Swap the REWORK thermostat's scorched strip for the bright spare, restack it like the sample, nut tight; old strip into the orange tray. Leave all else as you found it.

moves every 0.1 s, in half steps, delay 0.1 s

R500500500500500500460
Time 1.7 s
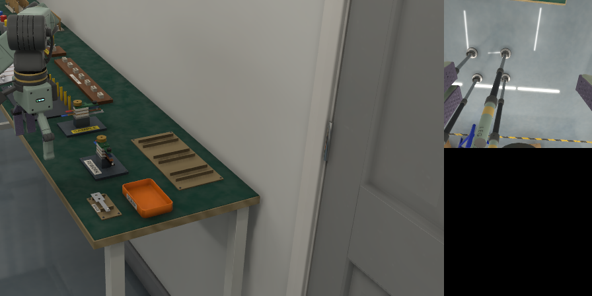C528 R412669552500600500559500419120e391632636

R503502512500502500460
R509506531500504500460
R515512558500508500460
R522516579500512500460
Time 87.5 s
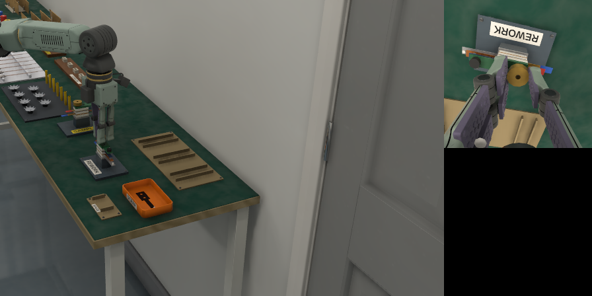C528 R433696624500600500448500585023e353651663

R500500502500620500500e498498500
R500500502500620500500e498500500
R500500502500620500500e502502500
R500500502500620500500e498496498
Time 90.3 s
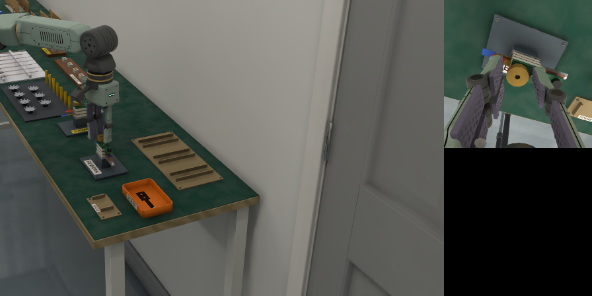C528 R433696624500600500589500454033e351643661

R500500502500378500500e500500500
R500500500500380500500e500500500
R500500500500380500500e500500500
R500500500500380500500e500500500
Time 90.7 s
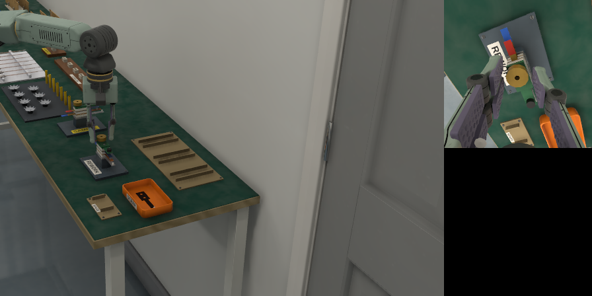C528 R433696624500600500592500539033e351643661

R500500500500380500500e500500500
R500500500500380500500e498500500
R500500500500378500500e498500500
R500500500500380500500e498500500
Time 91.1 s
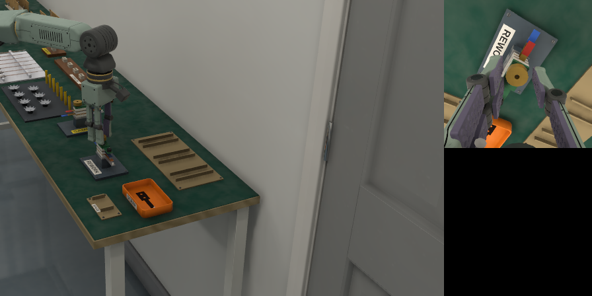C528 R433696624500600500540500592033e351643660

R500500500500380500500e498500500
R498500500500380500500e498500500
R498500500500378500500e498498500
R500500500500380500500e498498500
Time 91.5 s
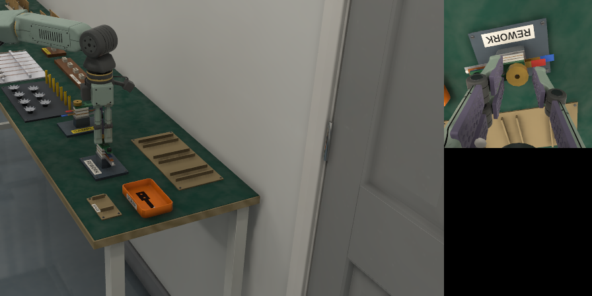C528 R433696624500600500446500584033e350642660

R500500498500380500500e500500500
R500500498500380500500e500500500
R500500500500380500500e500500500
R500500500500382500500e500500500
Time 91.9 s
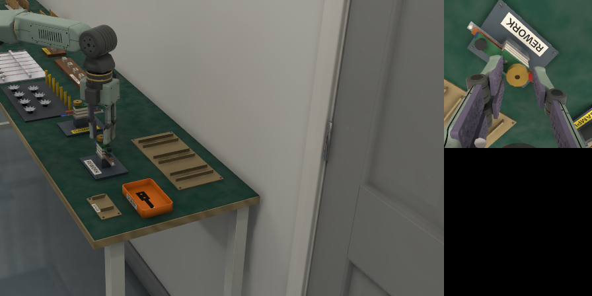C528 R433696624500600500403500523033e350642660

R500500500500382500500
R500500498500388500500
R500498500500430500500e495474489
R500498500500472500500
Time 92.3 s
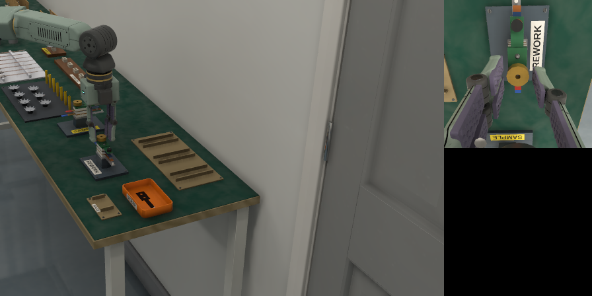C528 R433696624500600500423500437033e349637658

hold
R500500500500500500500
R500500500500508500486
R500502500500548500500
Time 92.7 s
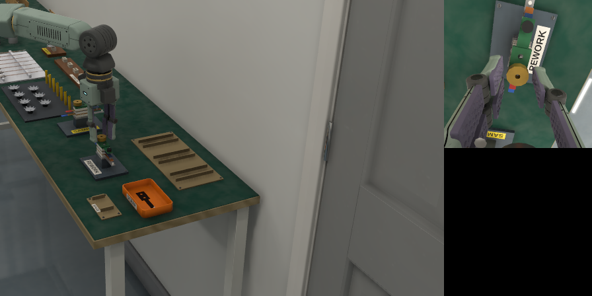C528 R433696624500600500426500433033e349637658

R500500500500592500500
R500500500500614500500e512548518
R500500502500620500493
R500500502500620500500
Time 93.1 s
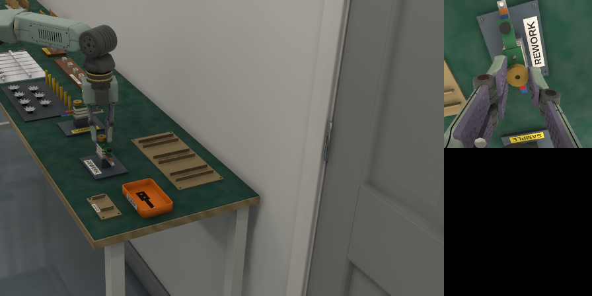C528 R433696624500600500400500492023e351646662

R500500502500620500500
R500500502500620500500e506528507
R500500502500620500500e502510502
R500500502500618500500e502508502
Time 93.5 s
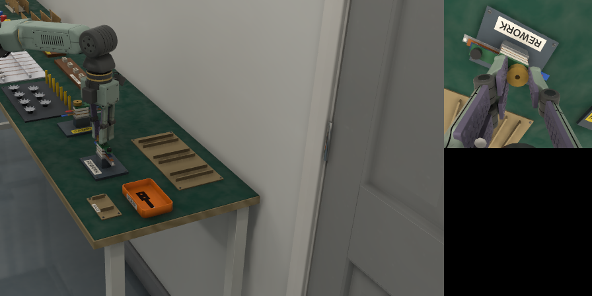C528 R433696624500600500430500572022e353652663

R500500502500620500500e498492498
R502500502500620500500
R502500500500618500500e498498500
R502500500500620500500e500500500
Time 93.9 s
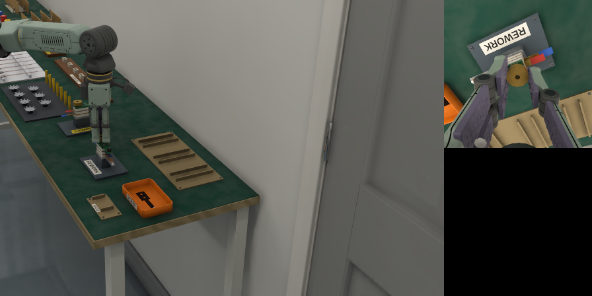C528 R433696624500600500498500600022e353652663

R502500500500622500500e498492498
R500500500500620500500e498498500
R500500500500620500500e500506502
R500500500500620500500e498500500
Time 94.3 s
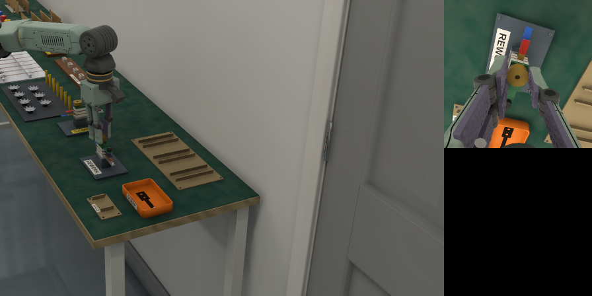C528 R433696624500600500576500565022e353651663

R500500500500618500500e500502500
R500500500500622500500e498492498
R500500500500622500500
R500500500500618500500e500494498
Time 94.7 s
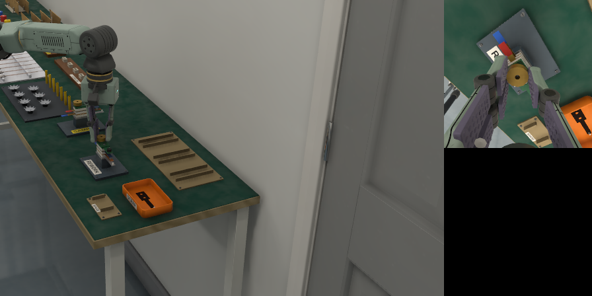C528 R433696624500600500596500473022e353652663

R500500500500618500500e498494498
R500500500500620500500e500500500
R500500500500620500500e500500500
R500500500500620500500
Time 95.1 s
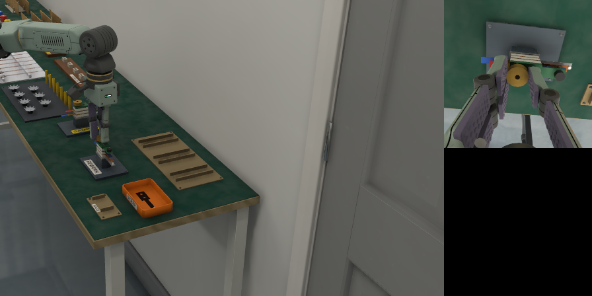C528 R433696624500600500541500409022e353652663

R498500500500610500500
R498500500500570500500
hold
R500500500500504500500
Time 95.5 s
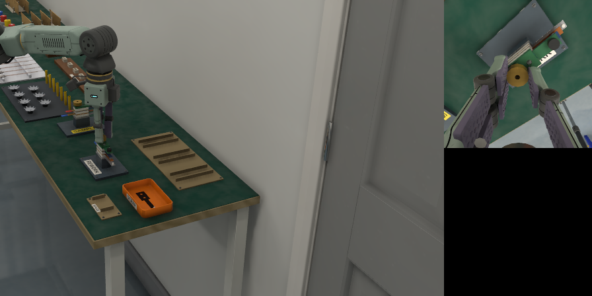C528 R433696624500600500479500402022e354656664

hold
R500500500500492500510
R500500500500452500500
R500500500500408500500e487466495
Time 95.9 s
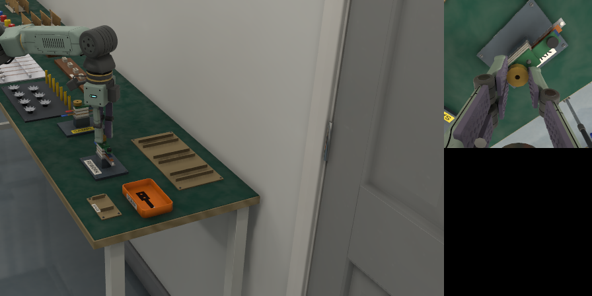C528 R433696624500600500484500401026e354655664

R500500500500386500500
R500500500500380500500
R500500500500380500500
R500500502500382500500
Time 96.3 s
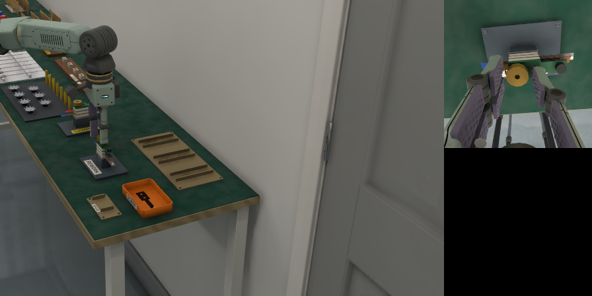C528 R433696624500600500562500421032e352646661

R500500502500380500500e490478494
R500498500500380500500e495486495
R500500500500380500500e500500500
R500500500500382500500e498496498
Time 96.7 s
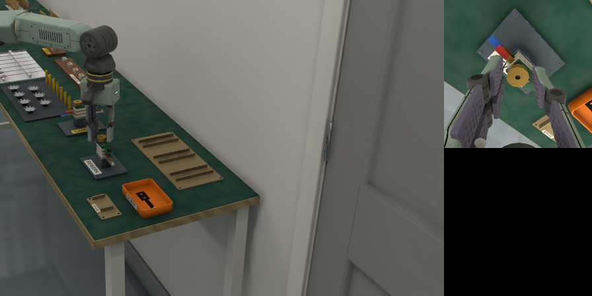C528 R433696624500600500600500497032e351642660

R500500500500382498500e498504502
R500500502500382500500e498498500
R500500502500380500500e500504502
R500500500500378500500e500498498
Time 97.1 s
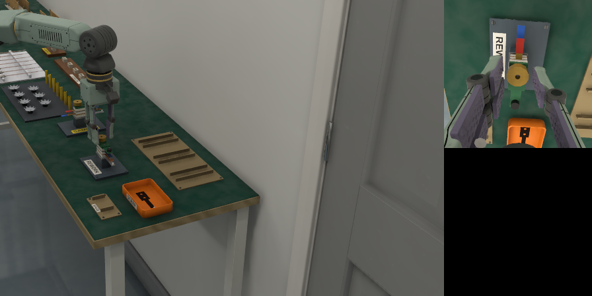C528 R433696624500600500575500566032e350642660

R500500500500380500500e500506502
R500500500500382500500e498498500
R500500500500382500500e500506502
R498500498500382500500e498496498
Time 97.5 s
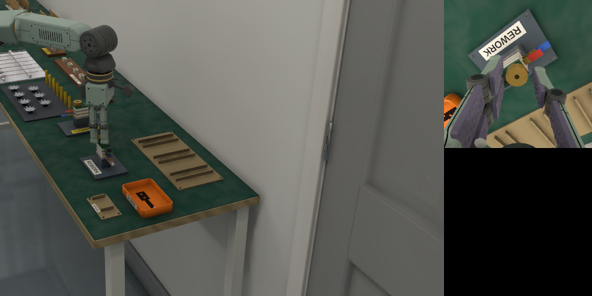C528 R433696624500600500486500599032e350643660

R500500500500378500500e500506502
R500498500500380500500e500494498
R500500500500380500500e502504502
R500500498500378500500e500494498
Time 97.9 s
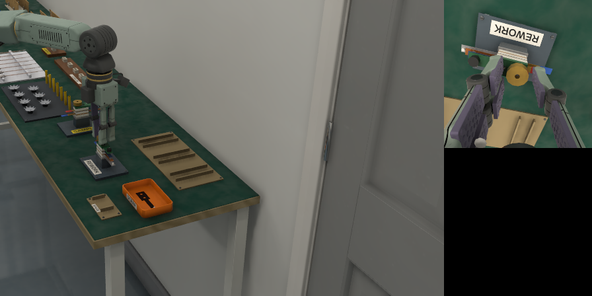C528 R433696624500600500422500562032e350643660

R500502498500382500500e502504502
R500500500500380500500e500496498
R500500500500380500500
R500498500500386500500e497486495
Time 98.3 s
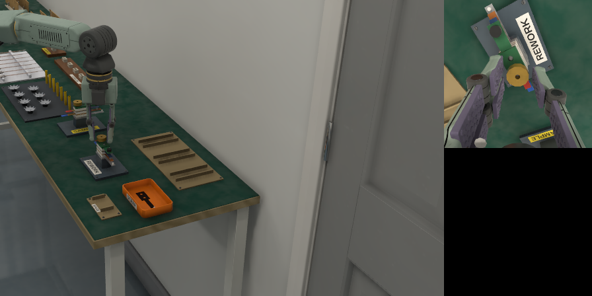C528 R433696624500600500402500480032e350642660

R500498500500430500500
Re503510503
R500500500500496500500
hold
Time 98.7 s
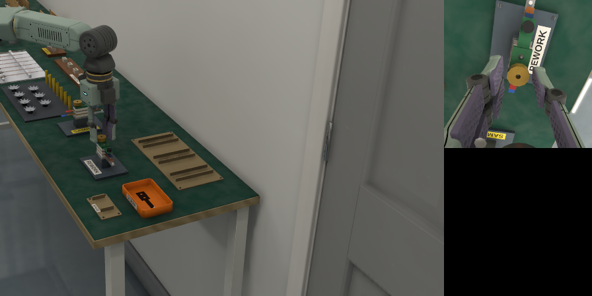C528 R433696624500600500426500432032e350641660

hold
R500500500500550500486
R500500500500598500500
R500502500500616500500
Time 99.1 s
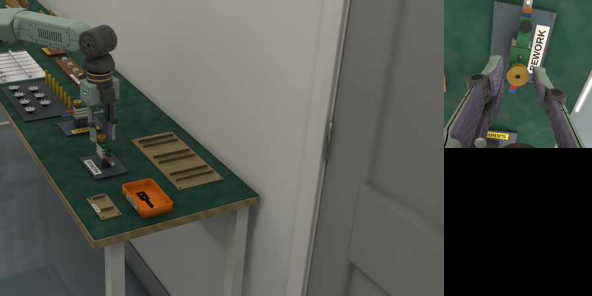C528 R433696624500600500412500452031e351644661

R500502500500618500500e513548513
R500500502500620500500
R500500502500620500500e505514503
R500500502500620500493
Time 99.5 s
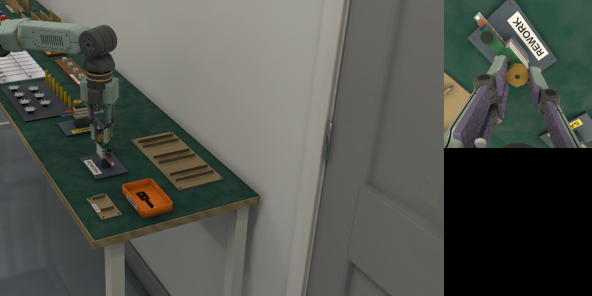C528 R433696624500600500406500535023e353652663

R500500500500620500504e500500500
R500502500500618500500e500494498
R500502500500622500500e500498500
R500502500500622500500e498498500
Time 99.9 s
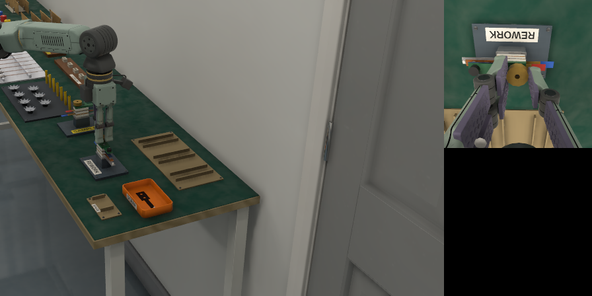C528 R433696624500600500467500594022e353652663

R500502500500620500500
R500502500500622500500e498496498
R500502500500620500500
R500502500500622500500e498494498
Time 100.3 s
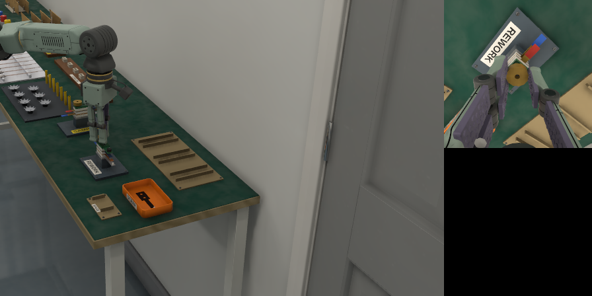C528 R433696624500600500541500591022e353652663

R500502500500622500500e500498500
R500502500500622500500e498498500
R500502500500620500500e500500500
R500502500500618500500e502502500
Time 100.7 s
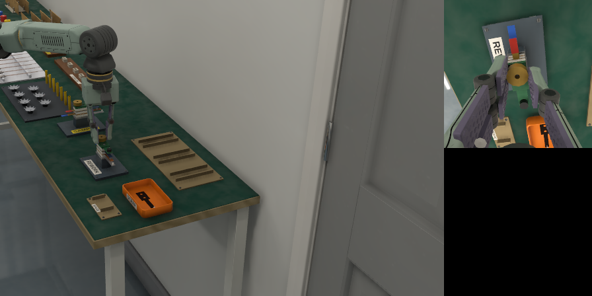C528 R433696624500600500597500525022e353652663

R500502500500620500500e500494498
R500502500500622500500
R500502500500620500500e498498500
R500502500500622500500e500500500
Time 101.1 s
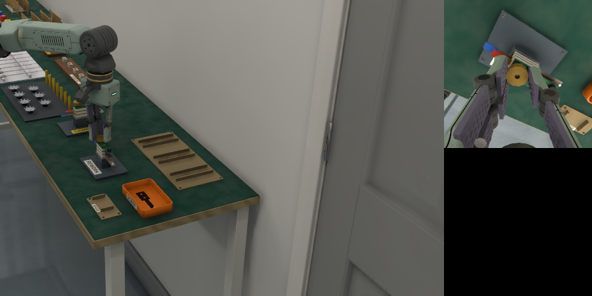C528 R433696624500600500582500443022e353652663

R500502500500620500500
R500502500500620500500e500506502
R500502500500612500500e498498500
R500502500500572498500
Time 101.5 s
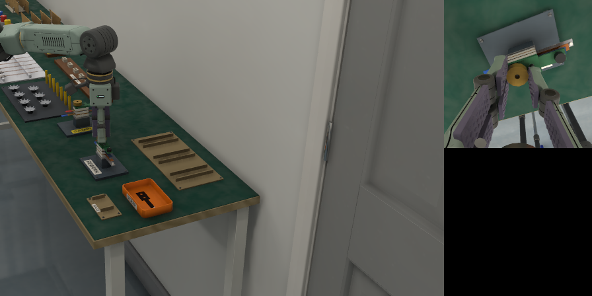C528 R433696624499600500498500400022e354652663

hold
R500502500500504500500
hold
R500502500500492500510
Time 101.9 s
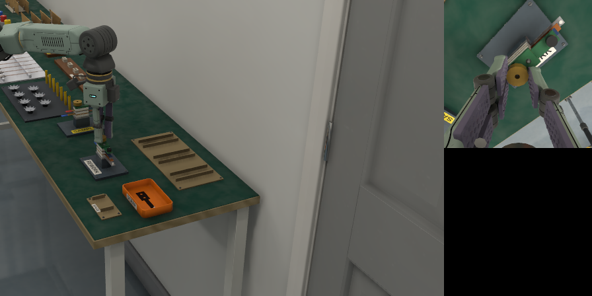C528 R433696624500600500476500403022e354653663

R500502502500450500500
R502500500500406500500
R502498500500382500500
R500498500500380500500
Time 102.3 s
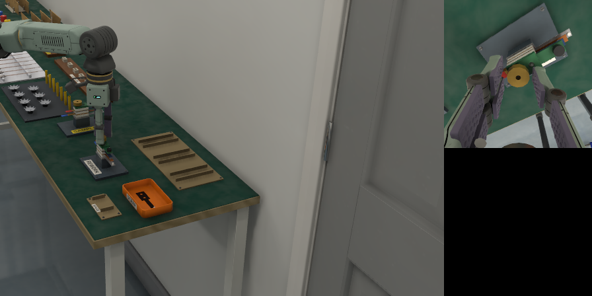C528 R433697624500600500521500402033e352648662

R500500502500380500500e485454487
R500500500500380500500e494478493
R500498500500382500500e497490497
R500500500500380500500e500504502
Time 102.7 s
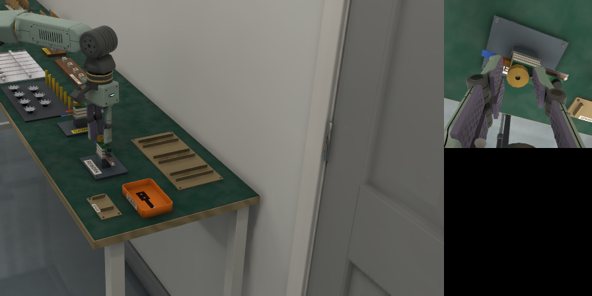C528 R433696624500600500589500454032e351643660

R500500502500380500500e498496498
R500500500500382500500e500506502
R500500500500378500500
R500500500500380500500e500504502
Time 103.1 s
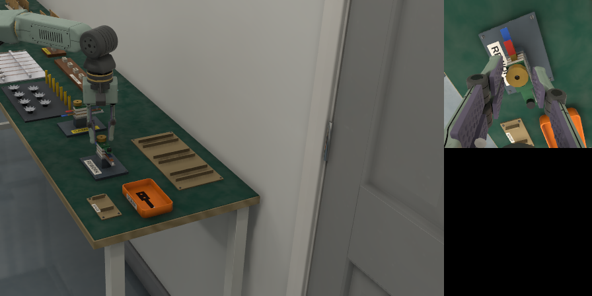C528 R433696624500600500592500539032e351642660

R498500500500382500500e498500500
R500500500500382500500e501508504
R500500500500378500500e498496498
R500500500500378500500e500504502
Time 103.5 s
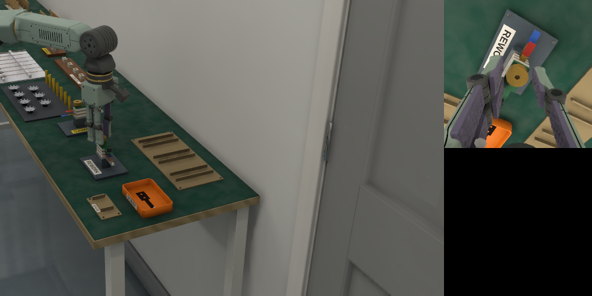C528 R433696624500600500540500592032e351643661

R498500500500380500500e498496498
R500500500500380500500e500504502
R500500500500380500500e498496498
R500500500500380500500e500504502
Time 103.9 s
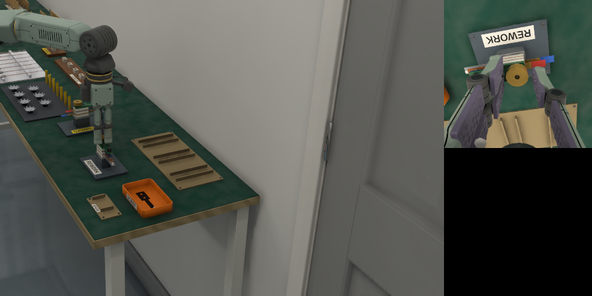C528 R433696624500600500445500584032e350643660

R498500500500378500500e498494498
R500500498500378500500e500504502
R500500500500380500500e499492496
R502500500500380500500e504502499
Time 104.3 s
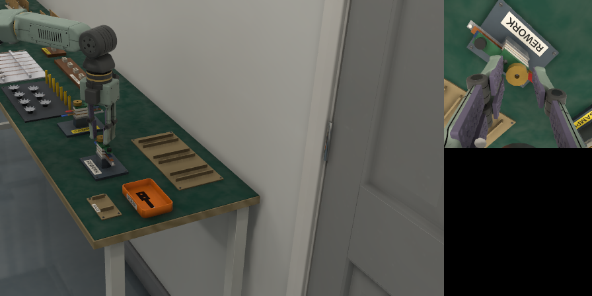C528 R433696624500600500402500522032e350642661

R500500500500380500500e500496498
R500500498500386500500
R500500500500428500500
hold
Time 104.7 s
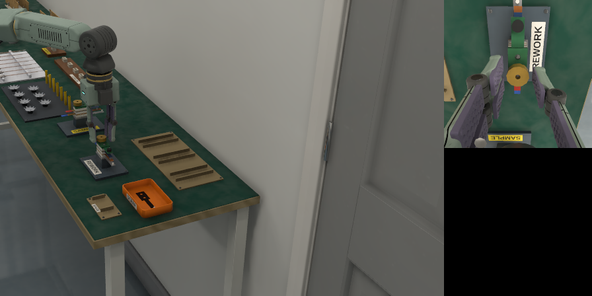C528 R433696624500600500424500435032e350639659

hold
R500500500500500500500
hold
hold
R500500500500548500486
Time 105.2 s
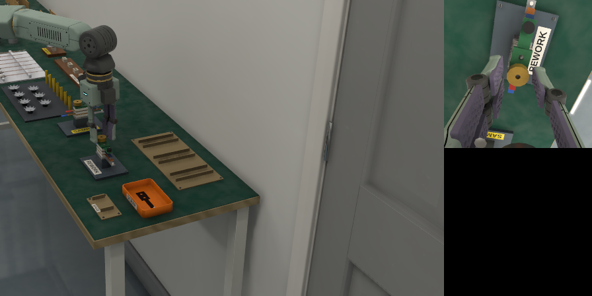C528 R433696624500600500427500431033e349639659

R498500500500598500500e508544517
R500500500500618500500
R500502502500620500500
R500502500500620500500
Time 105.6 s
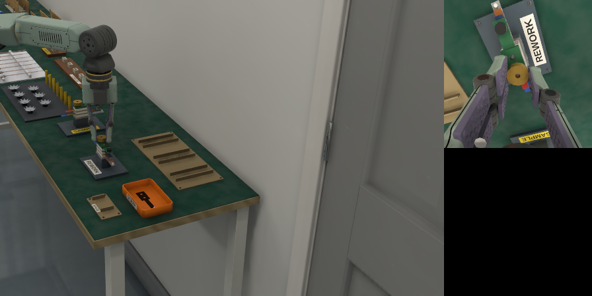C528 R433696624500600500400500502023e351647662

R500502500500620500500
R500502500500622500494e505514503
R500502500500622500500
R500502500500618500500e500494498
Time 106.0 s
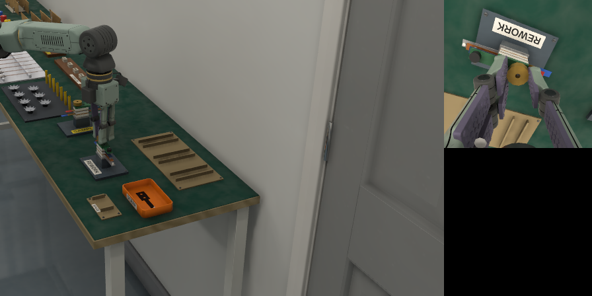C528 R433696624500600500437500578022e353652663

R500502500500620500500
R500502500500622500500e500498500
R500502500500622500500e502494498
R500502500502620500500
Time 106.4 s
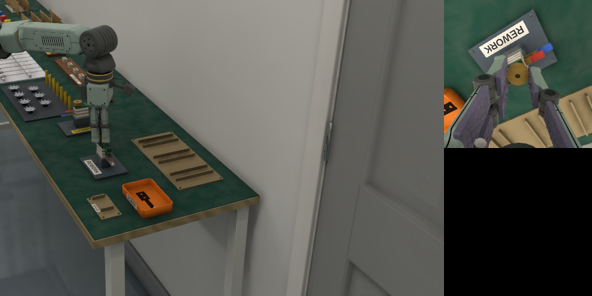C528 R433696624500600500519500598022e353651663

R500502502502622500500e498500500
R500502502500618500500
R500502502500618500500e498492498
R500502502500622500500
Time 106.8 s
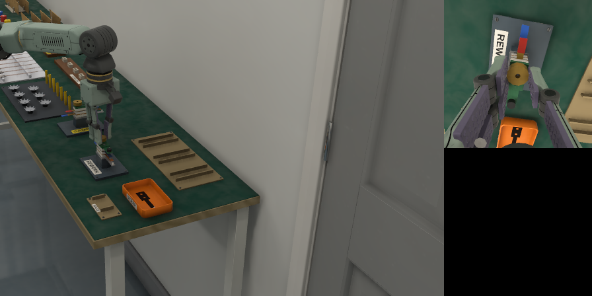C528 R433696624500600500582500557022e353652663

R500502502500620500500e500496498
R500502502502618500500e500494498
R500502502502620500500e500500500
R500502502500620500500e500498500
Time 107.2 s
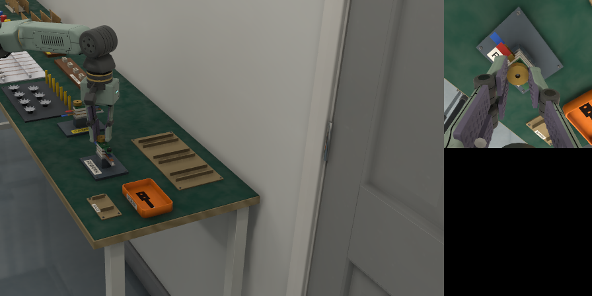C528 R433696624500600500596500473022e353651663

R500502502500620500500
R500502502500620500500e500494498
R502502502500622500500
R502502500500620500500e507516503
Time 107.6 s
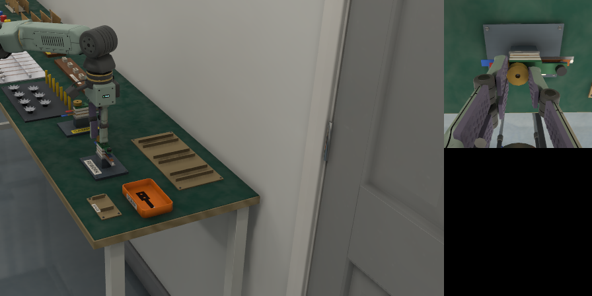C528 R433696624499600500530500405022e353652663

R500502500500612498500
R500502500500572498500
R502502500500526500500
R502502500500504500500
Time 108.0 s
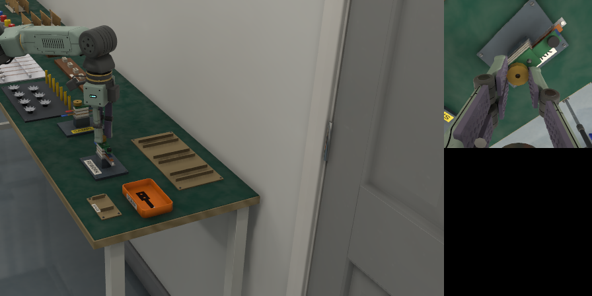C528 R433696624500600500478500403022e354656664

hold
R502502500500492500510
R502502500500452500500
R502502500500406500500
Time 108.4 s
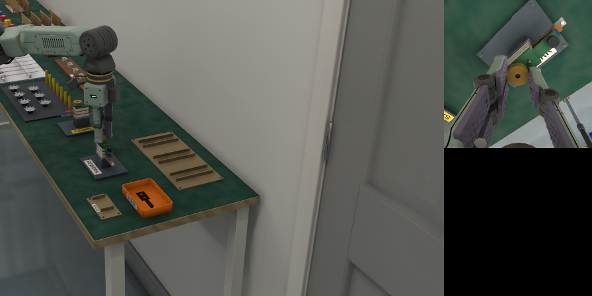C528 R433697624500600500491500400028e354655664

R500500500500384500500
R500498500500380500500
R500500500500380500500
R500500502502380500500
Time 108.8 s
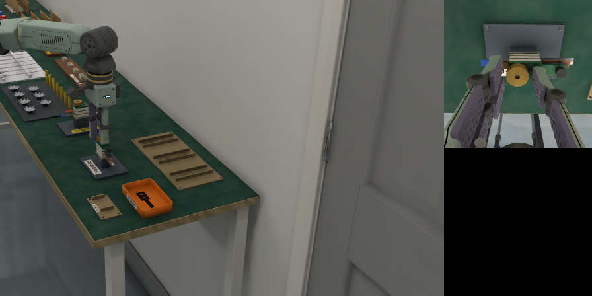C528 R433697624500600500569500428032e352647662

R500500502500380500500
R500498500500378498500e493484495
R500498500500380498500e495492497
R500500500500380500500e500504502
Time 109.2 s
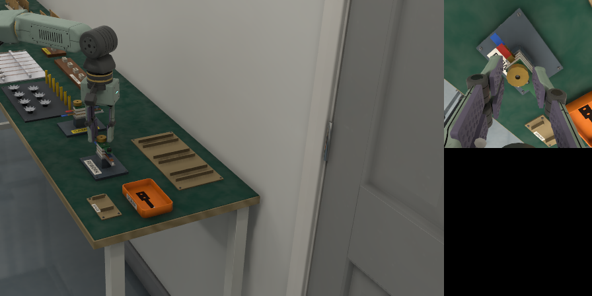C528 R433697624500600500600500507032e350642660

R500500500500380500500e500496498
R500500500500380500500e500504502
R500500500500378500500e498496498
R500500500500382500500e500504502
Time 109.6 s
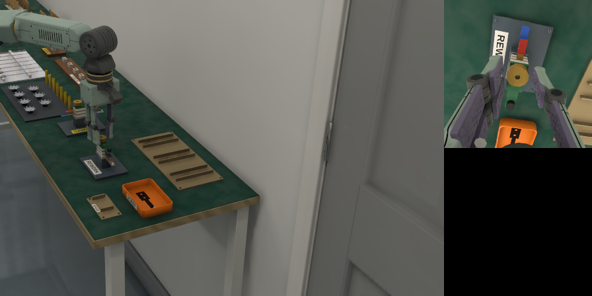C528 R433697624500600500558500581032e350642660

R498500502500382500500e498496498
R500500500500382500500e498502502
R500500500500382500500e500504502
R500500500500380500500e500506502
